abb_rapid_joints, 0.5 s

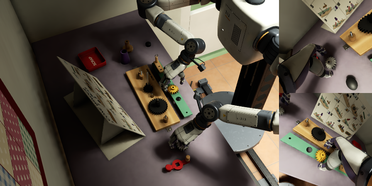R joints 86 16 -98 125 47 -98 109, 421 20 61, 0 0 -100, 100 -2 0, 69, tips 15 4 125, 24 88 125, 6 88 125, -10 40 66, -21 39 60. L joints 106 69 -124 122 50 -49 64, 510 290 40, 0 0 -100, -100 10 0, 70, tips 15 -4 125, 24 -90 126, 6 -89 126, -10 -40 66, -21 -39 59. Torso joints 612. Base. Camera 867 853 1252, -19 -57 -80, -92 39 -6
T_ROB_R: MoveAbsJ [86.0,16.3,-97.6,124.7,47.0,-97.7,109.0], vmax, fine, tool0;
T_ROB_R: g_MoveTo 68.7;
T_ROB_R: Set_thumb [15.2,4.4,124.6];
T_ROB_R: Set_index [23.9,88.3,125.5];
T_ROB_R: Set_middle [6.4,87.8,125.1];
T_ROB_R: Set_ring [-9.7,40.3,65.9];
T_ROB_R: Set_little [-21.4,39.0,59.8];
T_ROB_L: MoveAbsJ [106.0,69.5,-123.7,121.5,49.9,-49.3,63.8], vmax, fine, tool0;
T_ROB_L: g_MoveTo 70.2;
T_ROB_L: Set_thumb [15.2,-4.1,124.7];
T_ROB_L: Set_index [24.1,-90.0,125.8];
T_ROB_L: Set_middle [6.0,-88.6,125.6];
T_ROB_L: Set_ring [-9.7,-40.3,65.9];
T_ROB_L: Set_little [-21.3,-38.9,59.5];
Set_torso [611.8];
Set_base [0.0,0.0,0.0];

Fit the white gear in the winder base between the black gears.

T_ROB_R: MoveAbsJ [83.7,16.1,-99.8,123.7,44.0,-97.3,110.4], vmax, fine, tool0;
T_ROB_R: g_MoveTo 53.1;
T_ROB_R: Set_thumb [15.2,11.6,124.6];
T_ROB_R: Set_index [23.8,78.8,125.5];
T_ROB_R: Set_middle [6.4,78.4,125.1];
T_ROB_R: Set_ring [-9.7,40.4,65.8];
T_ROB_R: Set_little [-21.2,39.0,59.8];
T_ROB_L: MoveAbsJ [101.6,68.8,-122.8,120.5,45.8,-47.9,66.2], vmax, fine, tool0;
T_ROB_L: g_MoveTo 56.8;
T_ROB_L: Set_thumb [15.2,-11.0,124.7];
T_ROB_L: Set_index [24.1,-84.3,125.8];
T_ROB_L: Set_middle [6.0,-79.2,125.7];
T_ROB_L: Set_ring [-9.7,-40.3,66.0];
T_ROB_L: Set_little [-21.0,-39.0,58.9];
Set_torso [610.1];
